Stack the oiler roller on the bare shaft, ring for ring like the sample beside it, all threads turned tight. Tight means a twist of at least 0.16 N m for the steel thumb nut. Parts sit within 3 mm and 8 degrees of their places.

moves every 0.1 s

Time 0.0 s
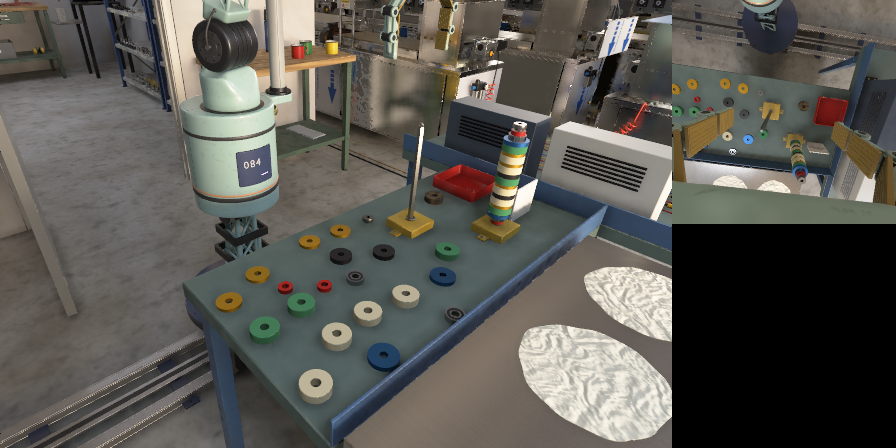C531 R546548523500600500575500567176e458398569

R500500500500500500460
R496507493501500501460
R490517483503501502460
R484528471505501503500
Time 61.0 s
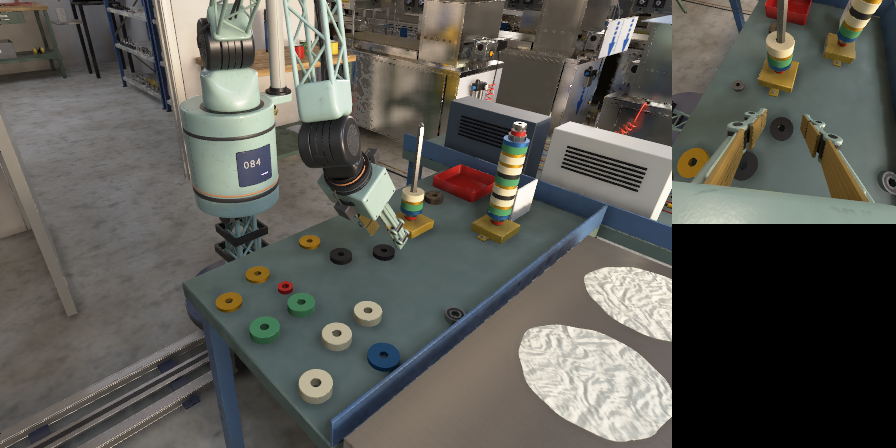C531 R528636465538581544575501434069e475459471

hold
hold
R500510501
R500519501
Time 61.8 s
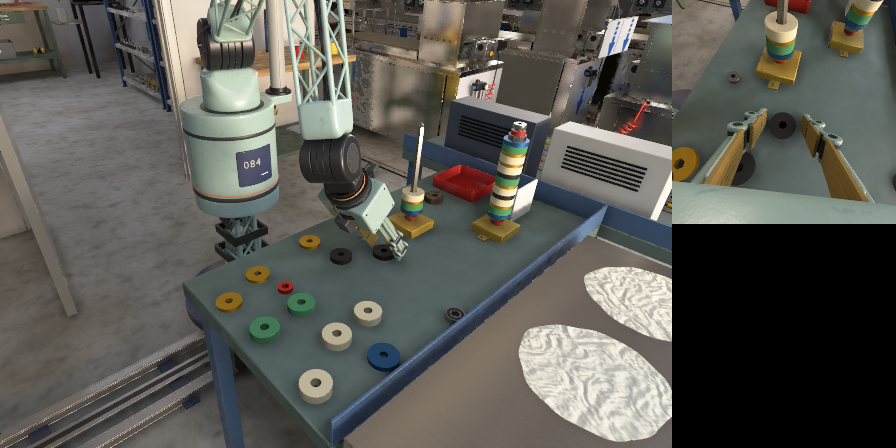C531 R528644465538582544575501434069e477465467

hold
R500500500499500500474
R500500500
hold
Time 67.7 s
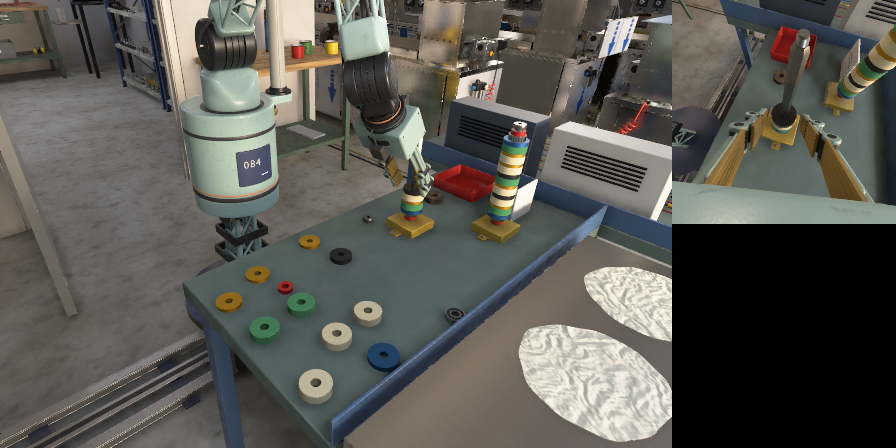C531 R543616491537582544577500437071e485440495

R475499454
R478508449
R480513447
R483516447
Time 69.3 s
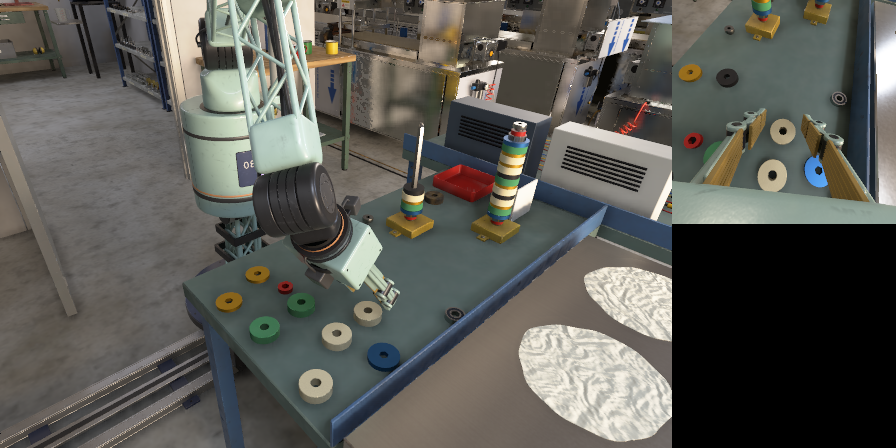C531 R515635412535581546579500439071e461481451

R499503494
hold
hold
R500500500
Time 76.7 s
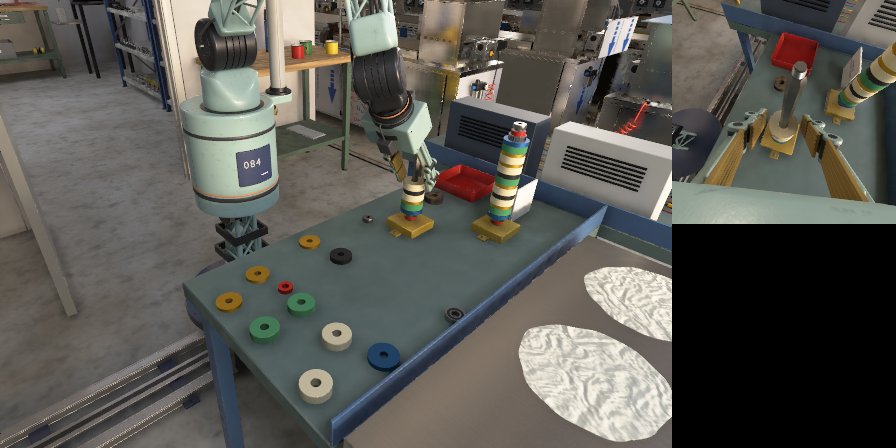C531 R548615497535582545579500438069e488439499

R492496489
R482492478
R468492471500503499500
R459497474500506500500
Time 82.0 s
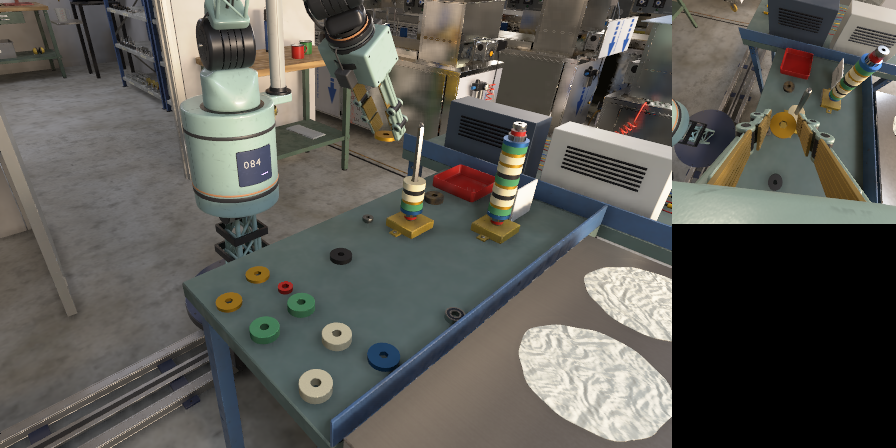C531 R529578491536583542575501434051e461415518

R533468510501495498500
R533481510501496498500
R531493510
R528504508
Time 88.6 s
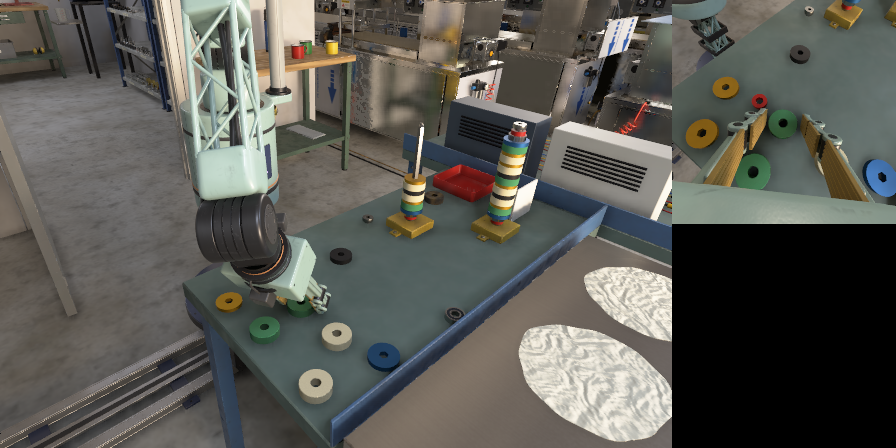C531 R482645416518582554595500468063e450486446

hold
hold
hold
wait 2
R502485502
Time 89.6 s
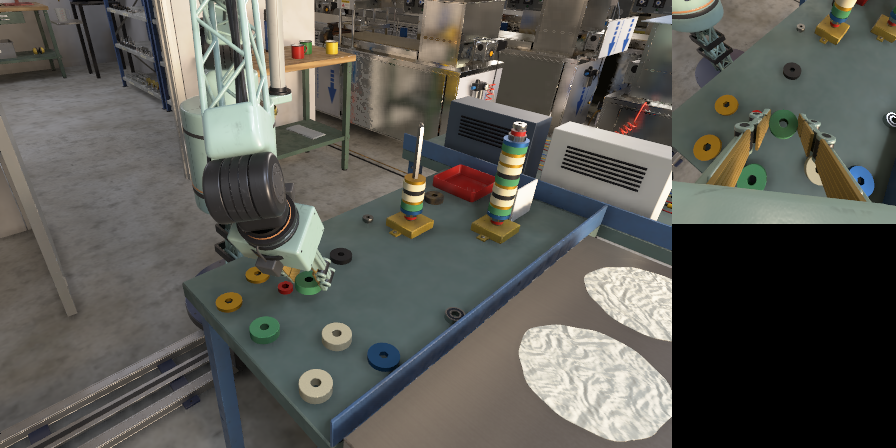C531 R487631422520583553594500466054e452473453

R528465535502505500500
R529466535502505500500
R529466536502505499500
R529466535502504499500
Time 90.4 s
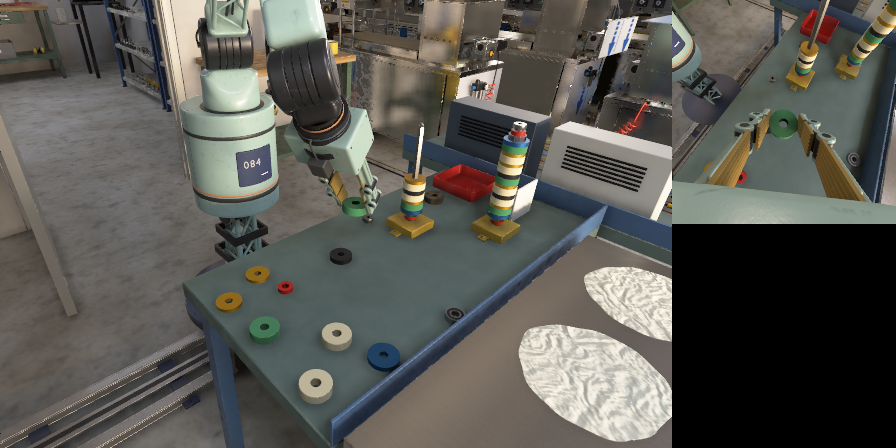C531 R510604451526583549588500453054e461443479

R528466535502505499500
R528466535502505499500
R529466535502505499500
R529466535502504499500
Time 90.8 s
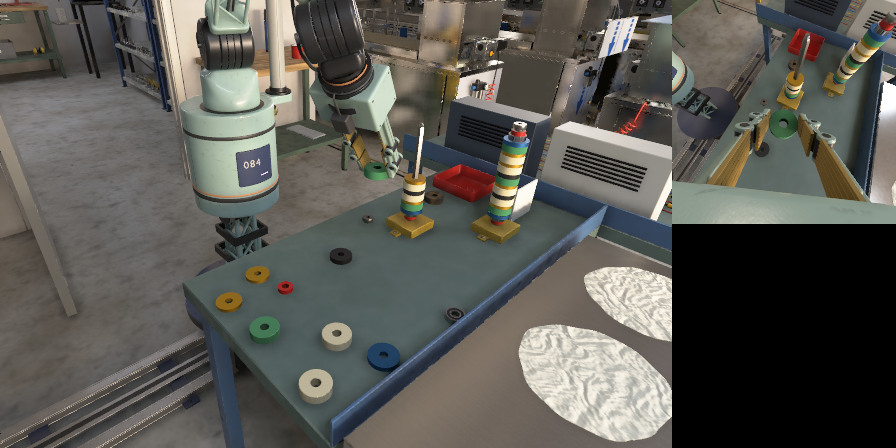C531 R522590465530583547585500447054e463430495

R529466535502504499500
R529466535502505499500
R529467535502505499500
R528470534501504499500
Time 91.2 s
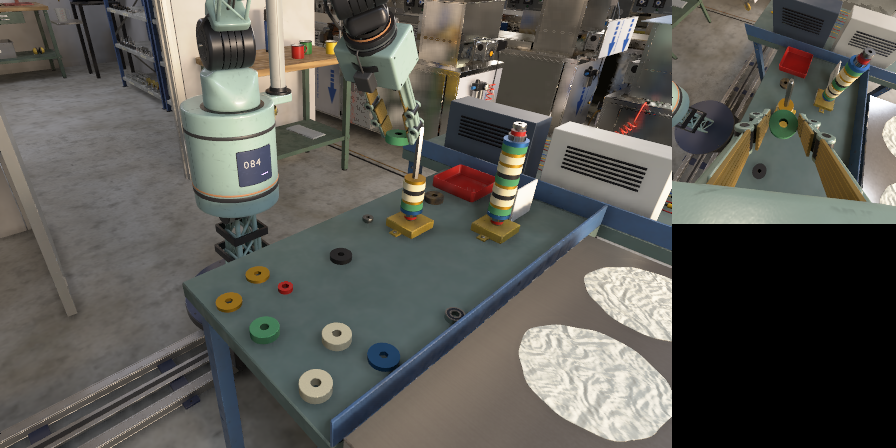C531 R534576479533583546581500441054e465420510

R527475533501504499500
R525485530
R523495527502502499500
R519504523
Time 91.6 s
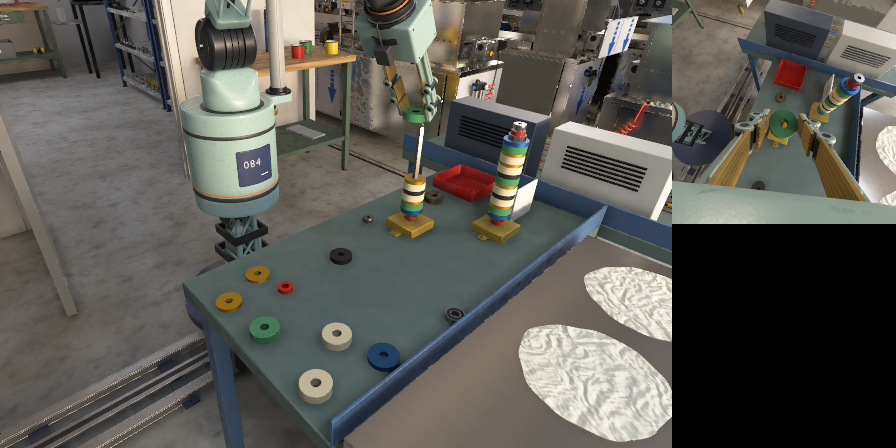C531 R544569492535583544579500438054e467415522

R515506518
R509505510
R504502504
R501500501
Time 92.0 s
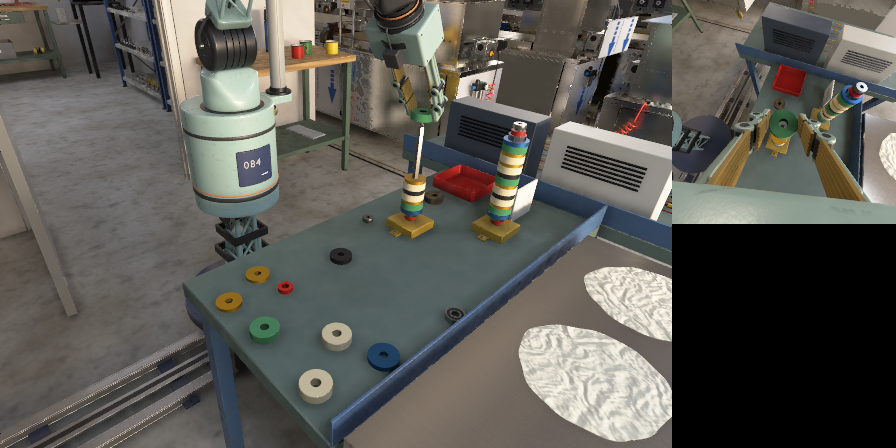C531 R548571497535582545578500438054e469415523

hold
hold
hold
R500506500
R500513501
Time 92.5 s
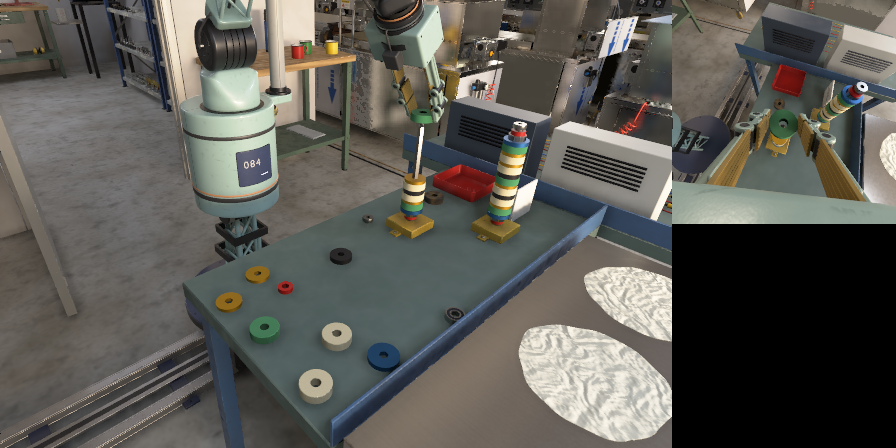C531 R548573497535582545578500438054e470416522

R500516501
R500516500499500500500
R500520499
R500527500
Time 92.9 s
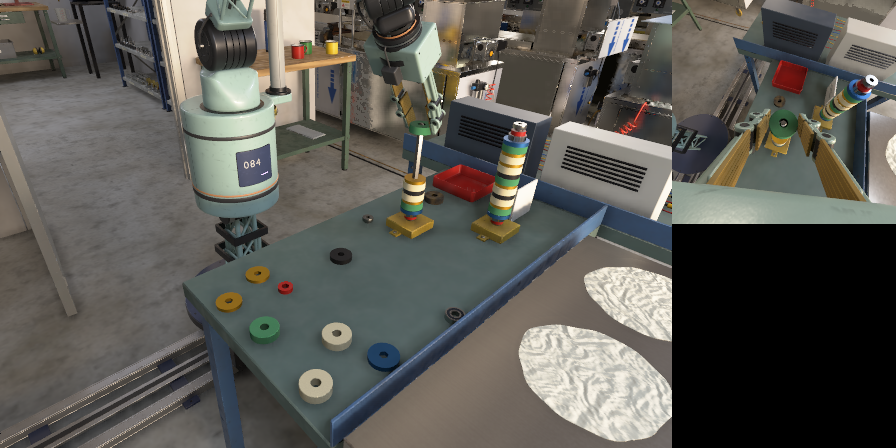C531 R548580497535582545579500438054e472418519

R500538500
R500546500
R500549500
R500547500
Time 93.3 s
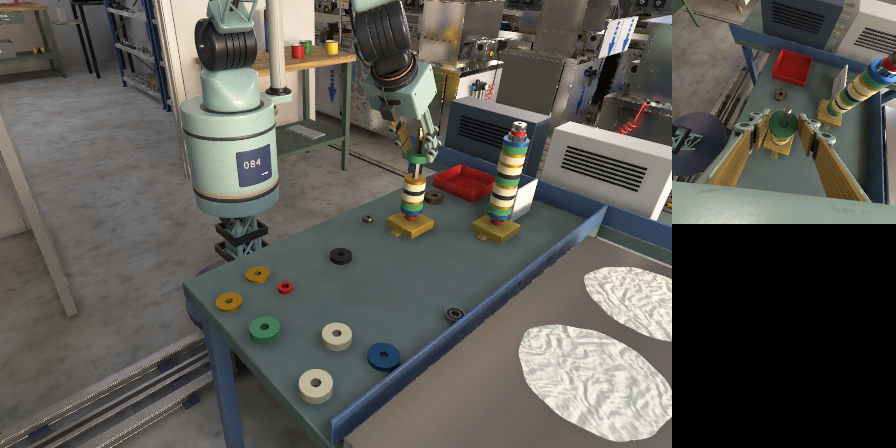C531 R548599497535582546579500438054e480428509

R499537500
R500527500
R499514500499500501500
R500505500499500501515
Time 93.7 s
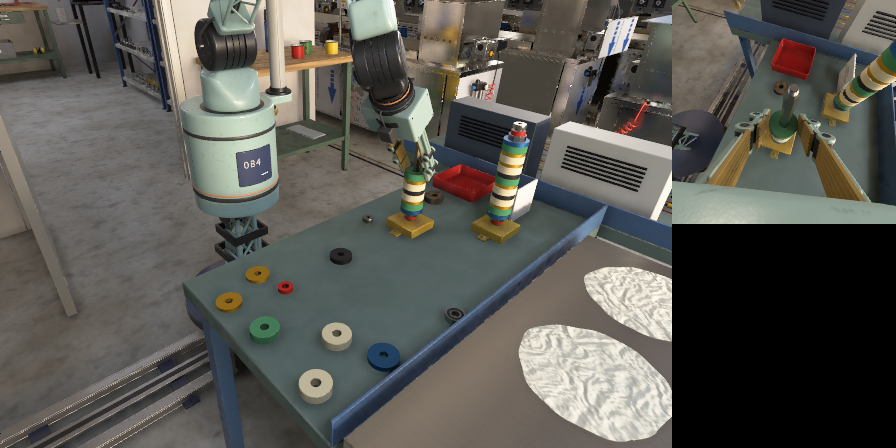C531 R548609497535582545579500438054e485434502

R500501500
hold
hold
hold
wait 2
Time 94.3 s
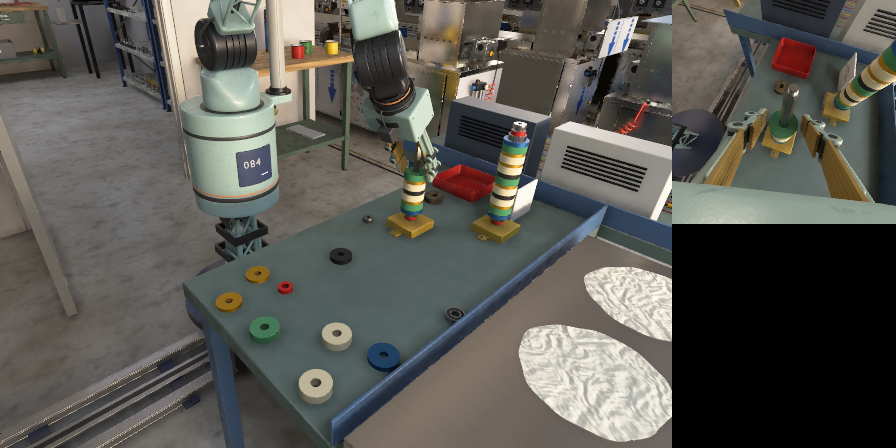C531 R548609497535582545579500438069e485434503

R491496489
R482493478
R471496468500503500500
R466506466500506500500
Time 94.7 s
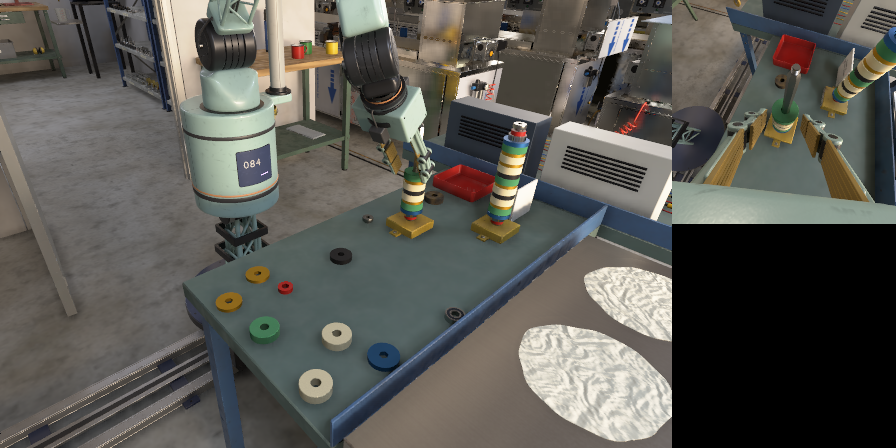C531 R541607490536582544578500437069e480434499

R463518468500509500500
R462526471500510500500
R463530474500511500500
R462531474499512501500
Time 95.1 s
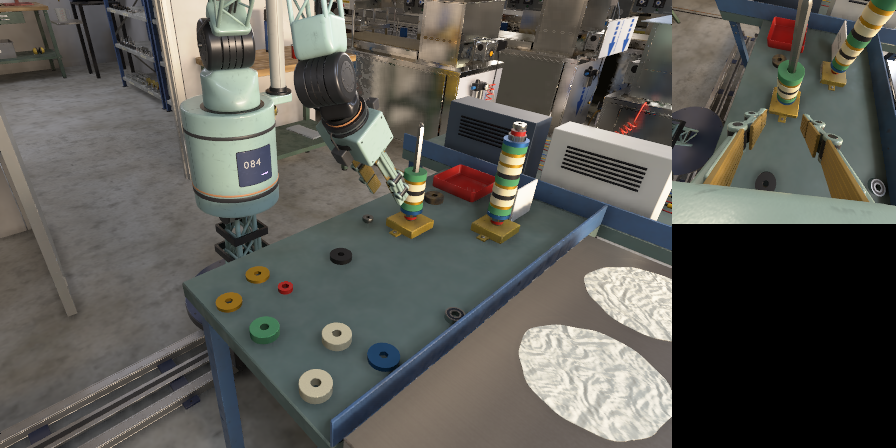C531 R527616477542581540569500427069e469439487

R462531474499512501500
R463530474499512501500
R464530474499511501500
R466528477499511502500
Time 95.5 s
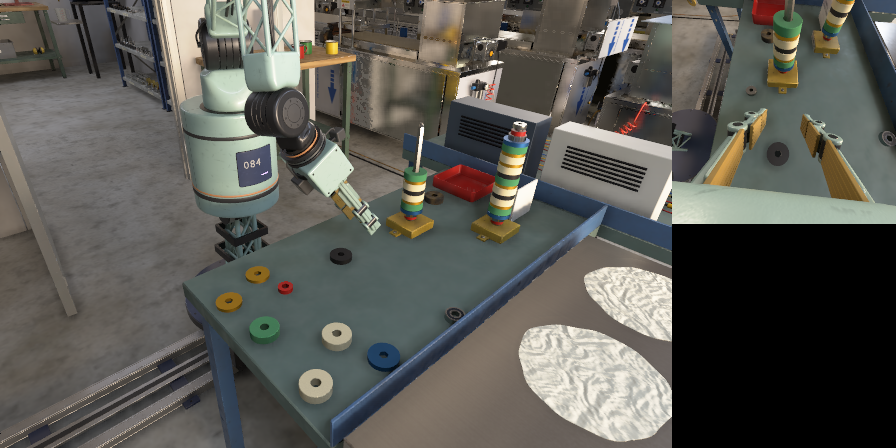C531 R511629467549581532555500417069e458448473

R473522482499509502500
R480516487499506502500
R490508493499503501500
R496504497
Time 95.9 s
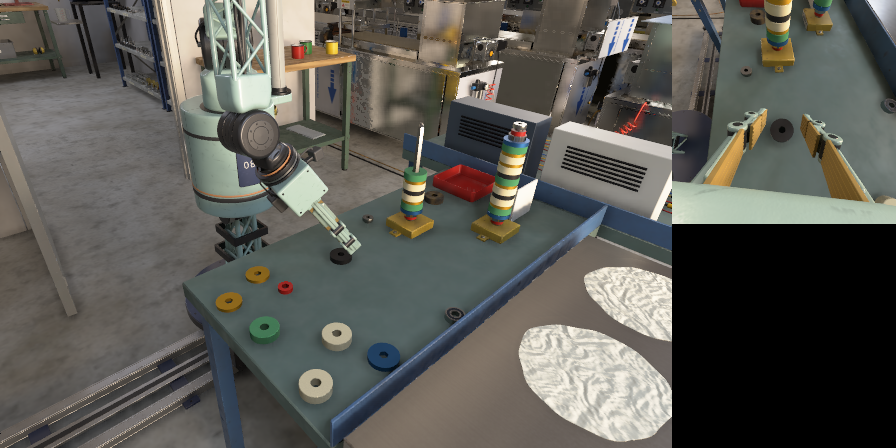C531 R502636461552581528547500412069e451453467

hold
hold
hold
hold
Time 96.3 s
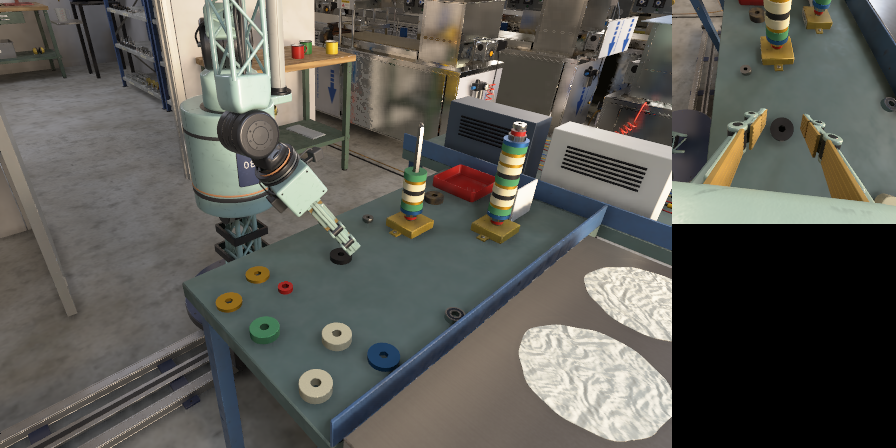C531 R502636461551582527547500412069e451453467

R500509500
R500519500
R500523500
R500517500
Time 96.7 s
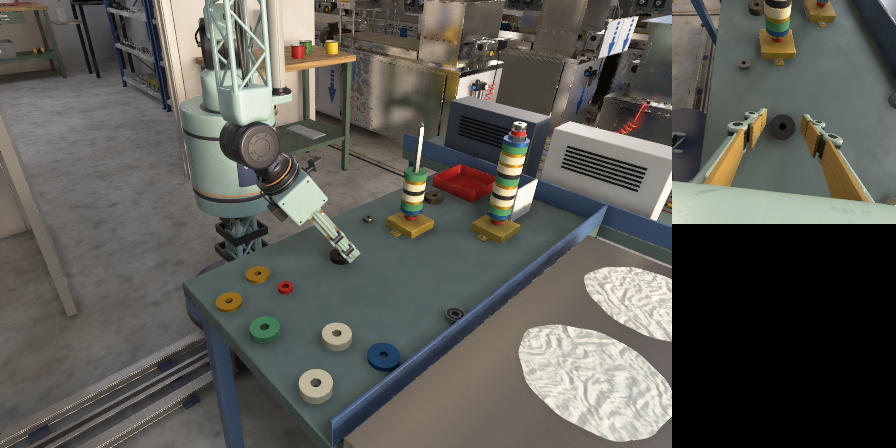C531 R502642461551582527547500412069e452458463

R499509500
R500505500
hold
hold
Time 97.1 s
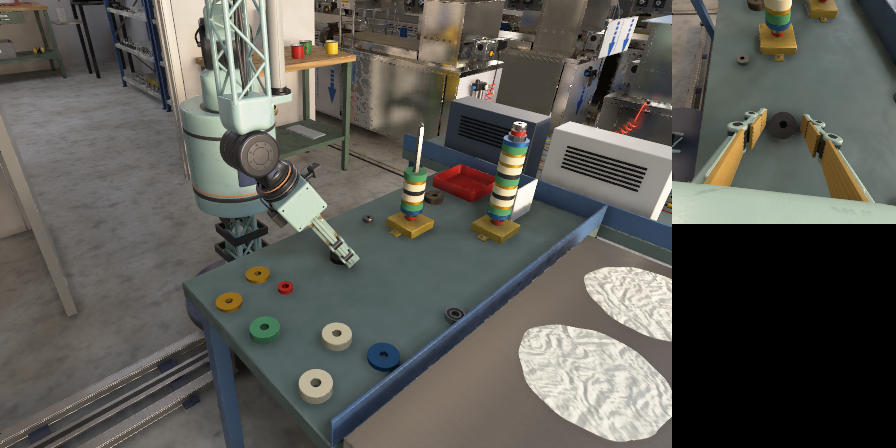C531 R502645461551582527547500412069e453460461

hold
R500500500500500500474
hold
hold
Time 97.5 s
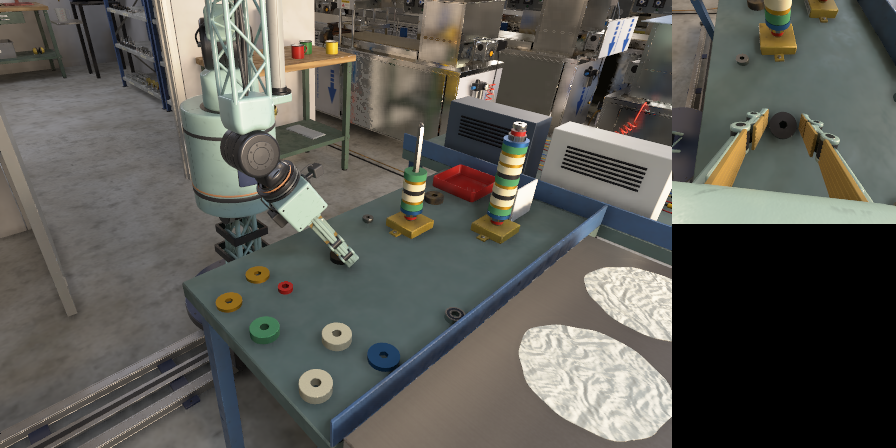C531 R502645461551582527547500412056e453460461

hold
hold
hold
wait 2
R501484501
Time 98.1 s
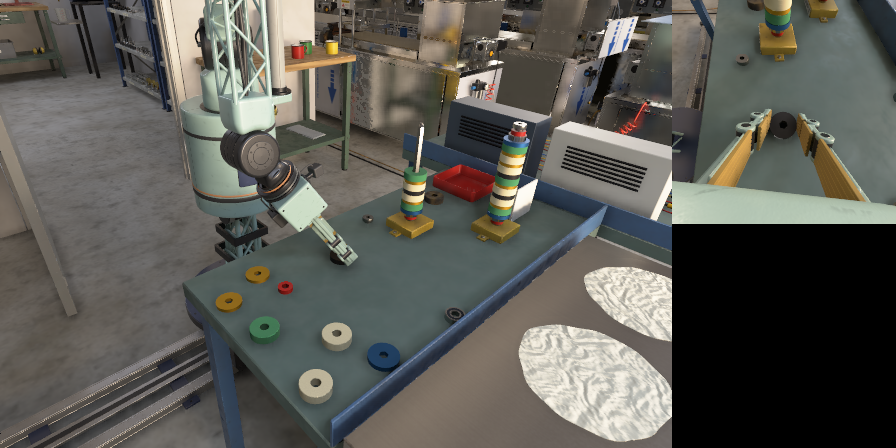C531 R502645461551582527547500412051e453460461

R504468503500499500500
R511455509500496501500
R519454515500493501500
R524453519501492500500
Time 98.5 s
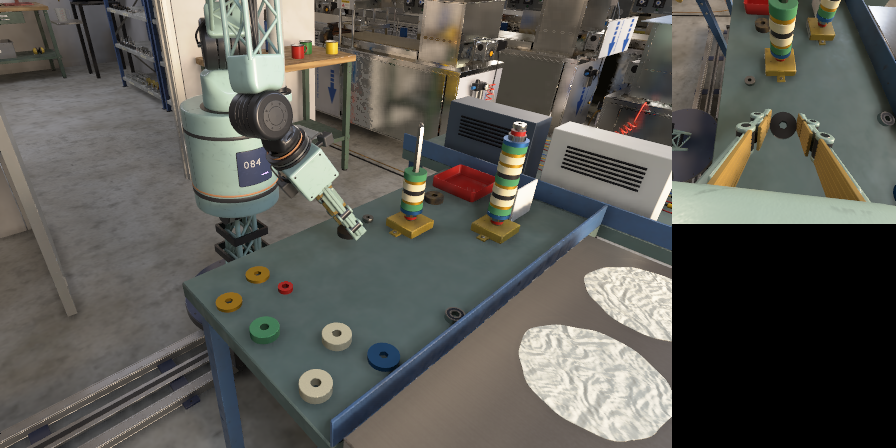C531 R507627465548583529552500415051e454447473

R525453520501492499500
R526453520501491499500
R526453520501491499500
R526453520502491499500
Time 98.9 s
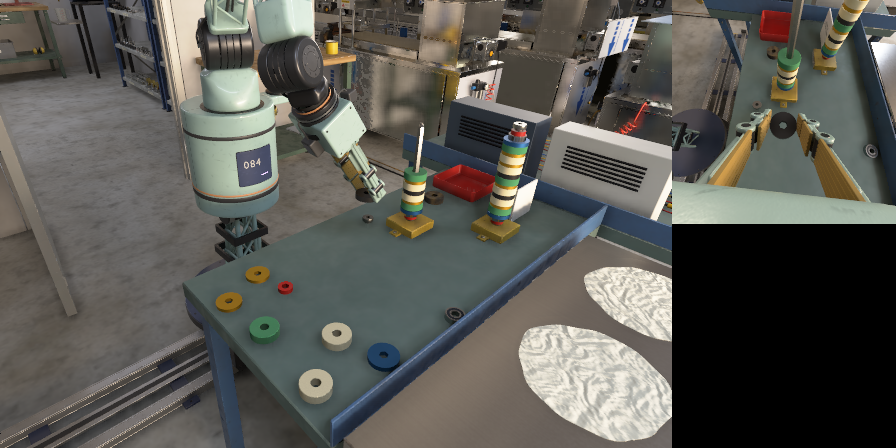C531 R518607473544583534561499421051e459432490

R526453520502491499500
R526453521502491499500
R525453521501492498500
R525453520501492498500
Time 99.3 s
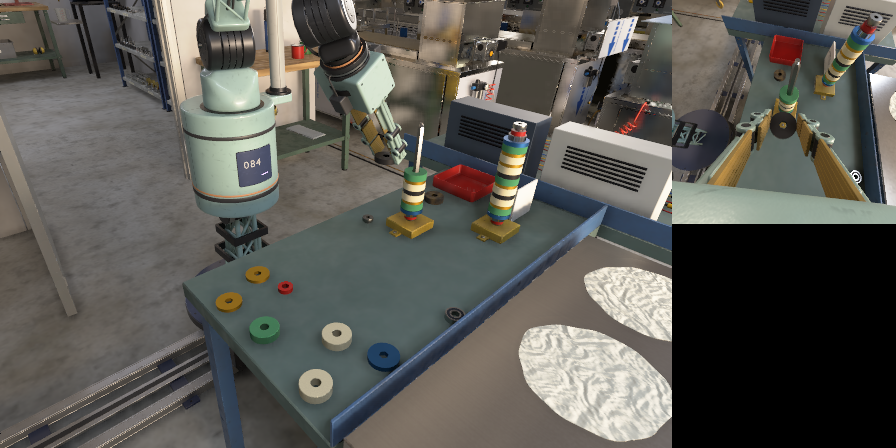C531 R528588482540583539570500429051e462422506

R525453520502492498500
R527456520502492499500
R527462521502493499500
R527475521502494499500
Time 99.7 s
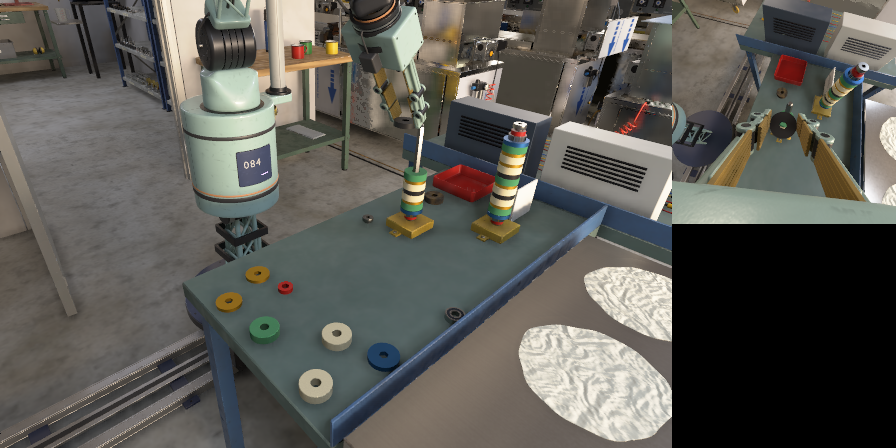C531 R539571490535583543577500436051e464415519

R526489520
R524501518502498498500
R519506515
R512506509
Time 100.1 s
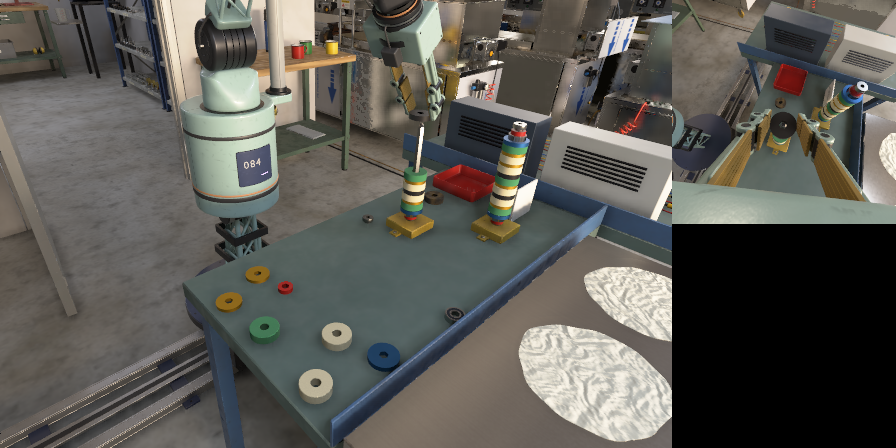C531 R547571497535582545579500439051e469415523

R506503504
hold
R500500500
hold
hold
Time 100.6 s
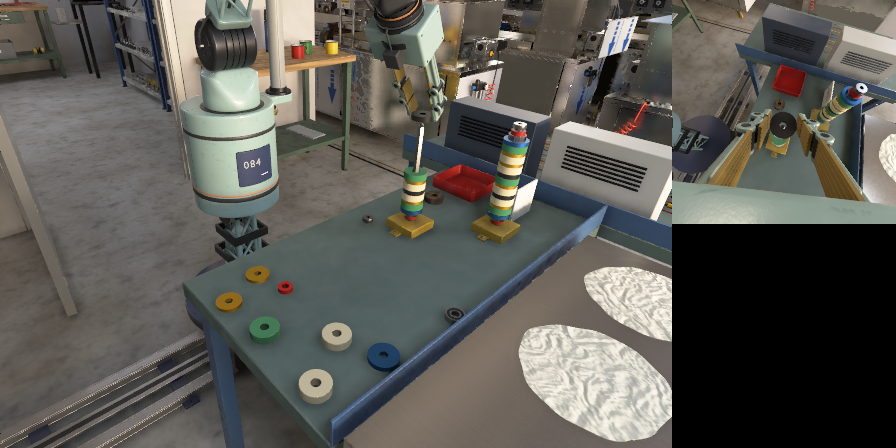C531 R548571497535582545579500438051e469415523

R500507501500501500500
R500514501
R501519501
R500520500
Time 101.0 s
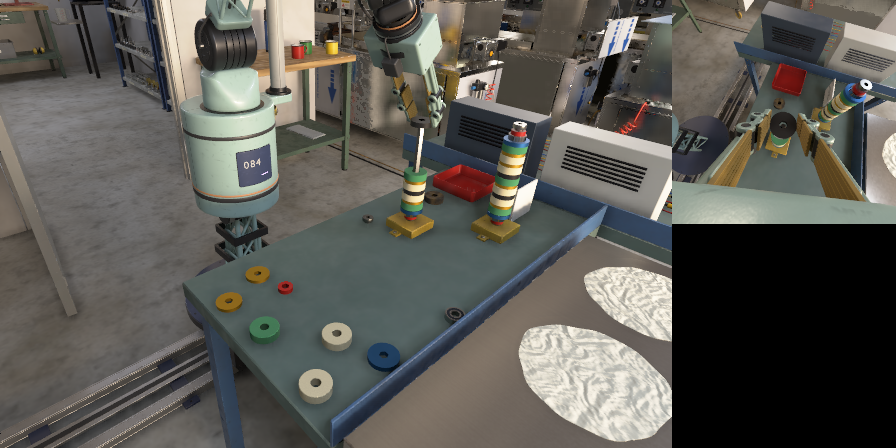C531 R548576498536582545578500438051e471417520

R500527500
R500537500
R500547500
R500550500
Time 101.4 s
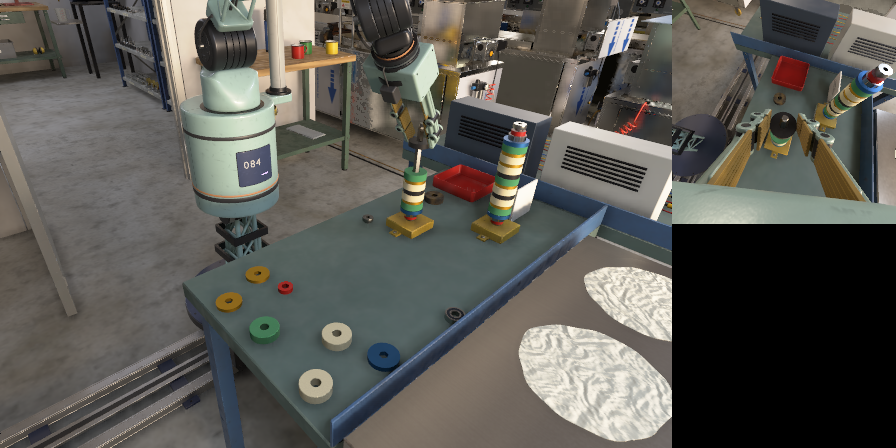C531 R548590497536582546578500438051e477424512

R500543500
R499531500
R499517500
R500507500499501501515
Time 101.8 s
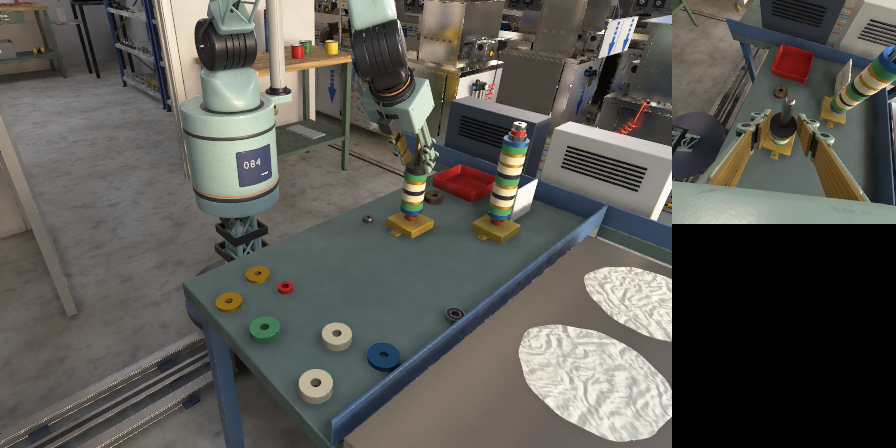C531 R548604497536581546578500438051e483432504

R500501501499500501500
hold
R500500500
hold
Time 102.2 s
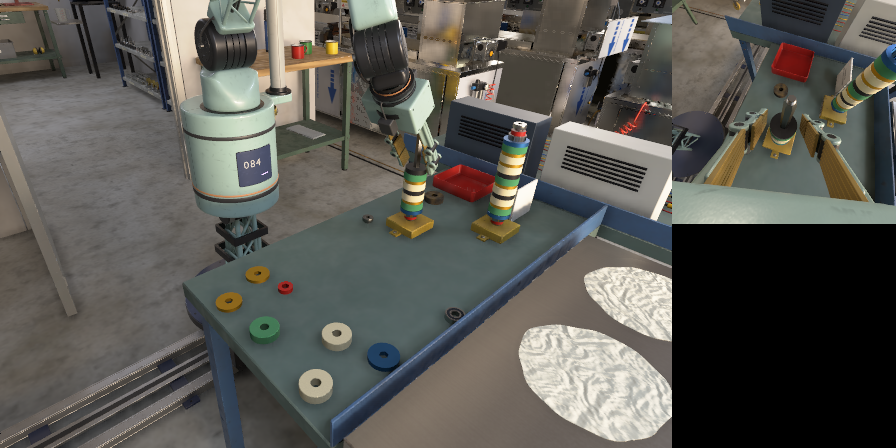C531 R548604498535582545578500438066e483432505

hold
hold
R491496488
R481493475500500500505
R473494461
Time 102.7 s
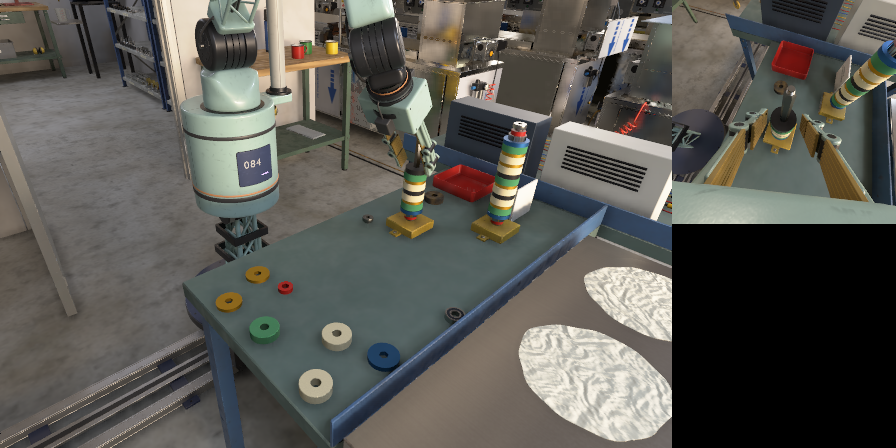C531 R545603493535582545578500438066e480431503

R473501455
R475510451
R477517450
R478520450
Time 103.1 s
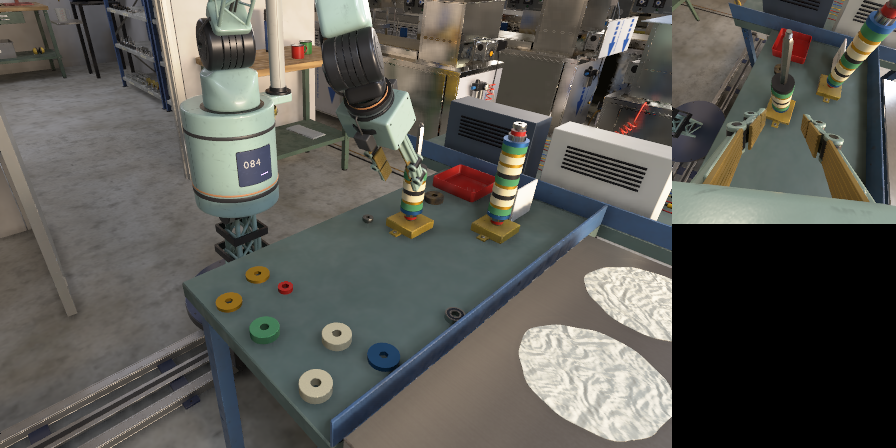C531 R534606474536582545578500438071e473437491

R478520449
R478519450
R479520451
R479520450
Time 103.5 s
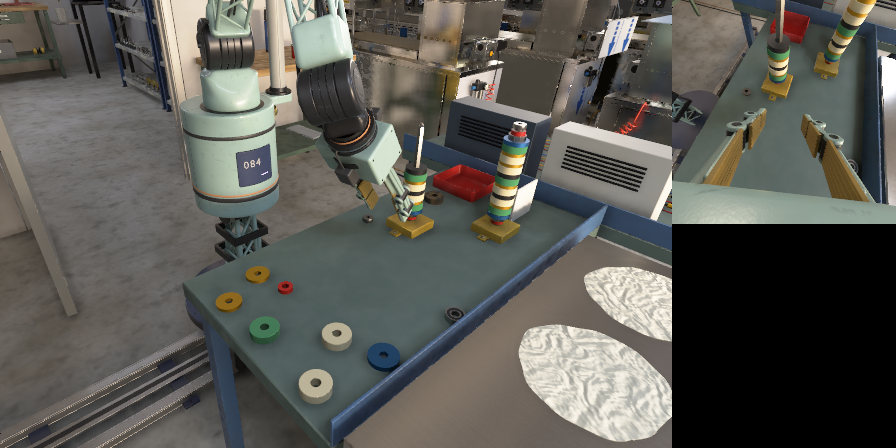C531 R525613453536581546579501438071e468448477

R478520450
R478520449
R479520450
R479520450
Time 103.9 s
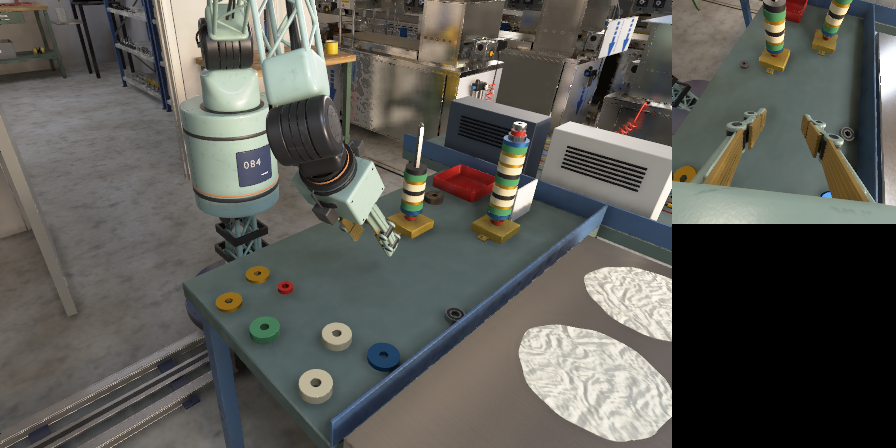C531 R516621433535581546579501438071e462461464

R479520450
R478520450
R478520450
R479520451
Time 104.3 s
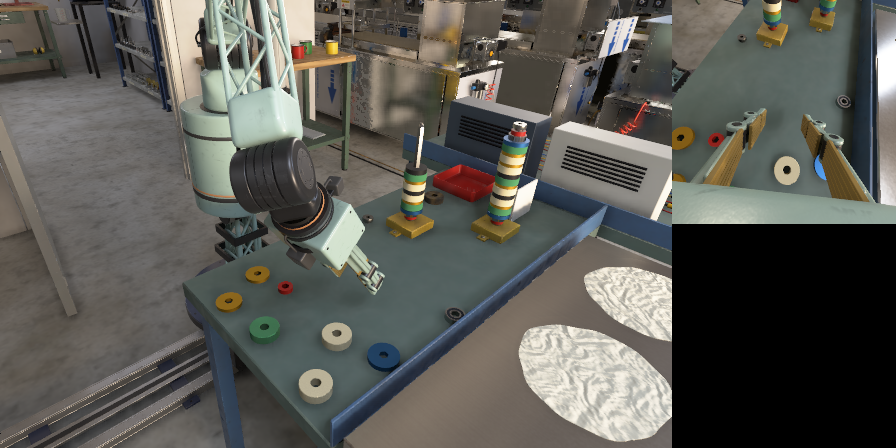C531 R507629413535581546579501438071e456475453

R481519453
R485515462
R489511473
R494506485
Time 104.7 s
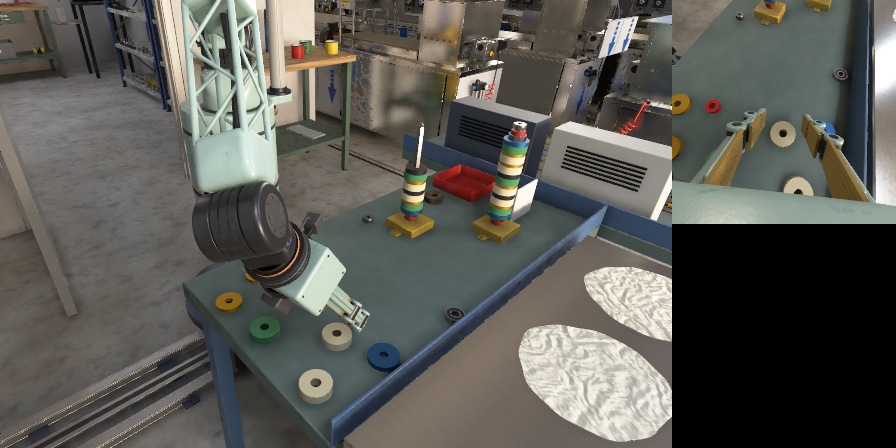C531 R500635397535581546579501438071e451488444

R498503494
hold
R501500500499500500500
hold
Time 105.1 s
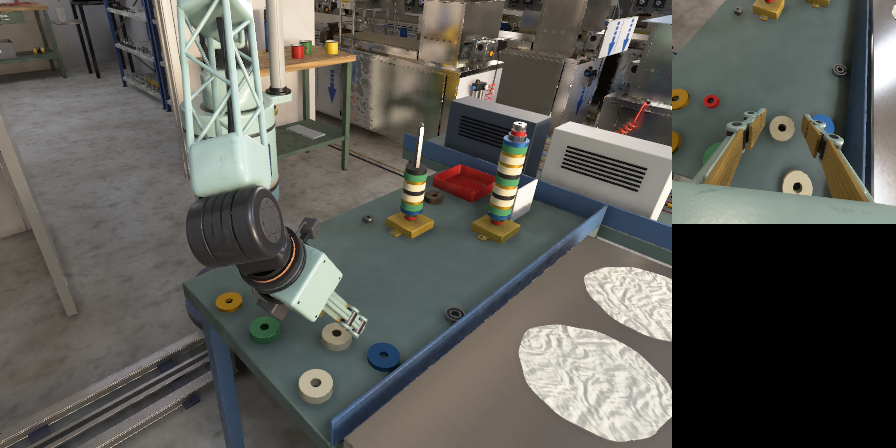C531 R500636395535582545578500438071e450489444

hold
hold
R500510500
R500519500
